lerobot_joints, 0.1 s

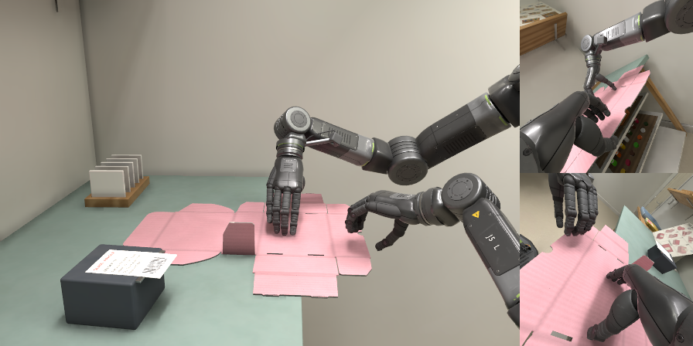R joints 54 15 -25 72 66 -95 -61, 549 -104 815, 1 2 -100, 0 100 2, 96, tips 16 -10 123, 21 104 125, 4 107 125, -13 107 122, -28 104 102. L joints 31 31 -62 133 -4 -62 46, 388 -17 827, 40 -28 -88, -72 50 -48, 40, tips 15 -19 124, 21 -74 126, 4 -74 125, -12 -75 122, -27 -77 109. Torso joints 232. Base. Camera 472 853 1200, 15 -95 -28, -99 -15 -1
{"right_j1.pos": 54.1, "right_j2.pos": 15.0, "right_j3.pos": -25.3, "right_j4.pos": 72.1, "right_j5.pos": 66.3, "right_j6.pos": -95.5, "right_j7.pos": -61.4, "right_grip.pos": 100, "right_thumb_x.pos": 16.1, "right_thumb_y.pos": -10.1, "right_thumb_z.pos": 122.6, "right_index_x.pos": 21.1, "right_index_y.pos": 104.2, "right_index_z.pos": 124.7, "right_middle_x.pos": 4.1, "right_middle_y.pos": 106.8, "right_middle_z.pos": 124.7, "right_ring_x.pos": -12.5, "right_ring_y.pos": 106.7, "right_ring_z.pos": 121.8, "right_little_x.pos": -28.3, "right_little_y.pos": 104.4, "right_little_z.pos": 102.2, "left_j1.pos": 30.8, "left_j2.pos": 31.4, "left_j3.pos": -62.0, "left_j4.pos": 133.2, "left_j5.pos": -4.3, "left_j6.pos": -61.6, "left_j7.pos": 45.5, "left_grip.pos": 42, "left_thumb_x.pos": 15.3, "left_thumb_y.pos": -18.9, "left_thumb_z.pos": 124.5, "left_index_x.pos": 21.0, "left_index_y.pos": -73.9, "left_index_z.pos": 125.6, "left_middle_x.pos": 4.1, "left_middle_y.pos": -74.0, "left_middle_z.pos": 125.4, "left_ring_x.pos": -12.4, "left_ring_y.pos": -75.1, "left_ring_z.pos": 121.7, "left_little_x.pos": -27.3, "left_little_y.pos": -77.1, "left_little_z.pos": 109.1, "t1.pos": 231.6, "forward.pos": 0.0, "left.pos": 0.0, "turn_left.pos": 0.0}

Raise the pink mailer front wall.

{"right_j1.pos": 54.1, "right_j2.pos": 14.7, "right_j3.pos": -26.3, "right_j4.pos": 71.5, "right_j5.pos": 65.1, "right_j6.pos": -95.5, "right_j7.pos": -61.0, "right_grip.pos": 99, "right_thumb_x.pos": 16.0, "right_thumb_y.pos": -7.6, "right_thumb_z.pos": 123.6, "right_index_x.pos": 21.1, "right_index_y.pos": 106.1, "right_index_z.pos": 124.2, "right_middle_x.pos": 2.9, "right_middle_y.pos": 108.5, "right_middle_z.pos": 125.4, "right_ring_x.pos": -12.5, "right_ring_y.pos": 106.7, "right_ring_z.pos": 121.9, "right_little_x.pos": -27.6, "right_little_y.pos": 104.9, "right_little_z.pos": 102.6, "left_j1.pos": 30.9, "left_j2.pos": 31.4, "left_j3.pos": -62.0, "left_j4.pos": 133.1, "left_j5.pos": -4.2, "left_j6.pos": -61.6, "left_j7.pos": 45.5, "left_grip.pos": 42, "left_thumb_x.pos": 15.4, "left_thumb_y.pos": -18.9, "left_thumb_z.pos": 124.5, "left_index_x.pos": 21.0, "left_index_y.pos": -74.1, "left_index_z.pos": 125.7, "left_middle_x.pos": 4.1, "left_middle_y.pos": -73.3, "left_middle_z.pos": 125.0, "left_ring_x.pos": -12.4, "left_ring_y.pos": -75.0, "left_ring_z.pos": 121.6, "left_little_x.pos": -27.2, "left_little_y.pos": -76.4, "left_little_z.pos": 109.1, "t1.pos": 231.1, "forward.pos": 0.0, "left.pos": -0.1, "turn_left.pos": 0.0}
